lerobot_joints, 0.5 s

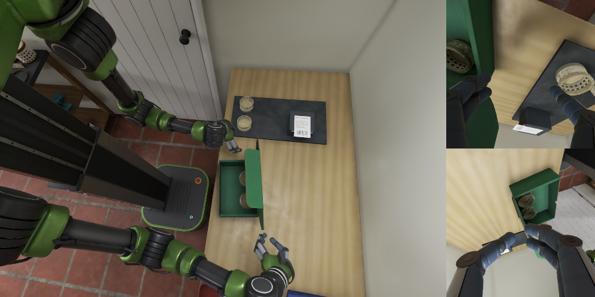R joints 10 24 90 29 -87 -166, 618 -186 1079, -18 57 -80, -97 3 25, 13, tips 0 -16 145, 12 14 146, -12 15 146. L joints -14 -10 111 -42 -99 -62, 453 223 931, 37 3 -93, -23 97 -6, 84, tips 0 51 146, 12 -50 146, -12 -50 147. Torso joints 752. Base. Camera 532 -165 1881, -13 33 -93, 99 15 -9
{"right_j1.pos": 9.9, "right_j2.pos": 24.3, "right_j3.pos": 90.3, "right_j4.pos": 29.4, "right_j5.pos": -87.3, "right_j6.pos": -165.7, "right_grip.pos": 10, "right_thumb_x.pos": 0.0, "right_thumb_y.pos": -15.7, "right_thumb_z.pos": 145.2, "right_index_x.pos": 11.5, "right_index_y.pos": 14.2, "right_index_z.pos": 146.4, "right_middle_x.pos": -11.5, "right_middle_y.pos": 14.7, "right_middle_z.pos": 146.4, "left_j1.pos": -13.6, "left_j2.pos": -10.4, "left_j3.pos": 110.8, "left_j4.pos": -42.0, "left_j5.pos": -98.9, "left_j6.pos": -61.8, "left_grip.pos": 66, "left_thumb_x.pos": 0.0, "left_thumb_y.pos": 51.0, "left_thumb_z.pos": 145.5, "left_index_x.pos": 11.5, "left_index_y.pos": -50.0, "left_index_z.pos": 146.5, "left_middle_x.pos": -11.5, "left_middle_y.pos": -49.6, "left_middle_z.pos": 146.5, "t1.pos": 752.4, "forward.pos": 0.0, "left.pos": 0.0, "turn_left.pos": 0.0}

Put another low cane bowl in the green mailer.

{"right_j1.pos": 9.9, "right_j2.pos": 24.3, "right_j3.pos": 90.3, "right_j4.pos": 29.4, "right_j5.pos": -87.3, "right_j6.pos": -165.7, "right_grip.pos": 11, "right_thumb_x.pos": 0.0, "right_thumb_y.pos": -15.8, "right_thumb_z.pos": 145.2, "right_index_x.pos": 11.5, "right_index_y.pos": 14.5, "right_index_z.pos": 146.5, "right_middle_x.pos": -11.5, "right_middle_y.pos": 15.0, "right_middle_z.pos": 146.5, "left_j1.pos": 7.7, "left_j2.pos": -8.9, "left_j3.pos": 108.9, "left_j4.pos": -42.6, "left_j5.pos": -90.6, "left_j6.pos": -76.6, "left_grip.pos": 66, "left_thumb_x.pos": 0.0, "left_thumb_y.pos": 50.8, "left_thumb_z.pos": 145.5, "left_index_x.pos": 11.5, "left_index_y.pos": -50.0, "left_index_z.pos": 146.5, "left_middle_x.pos": -11.5, "left_middle_y.pos": -50.4, "left_middle_z.pos": 146.5, "t1.pos": 752.4, "forward.pos": 0.1, "left.pos": -0.1, "turn_left.pos": 0.0}
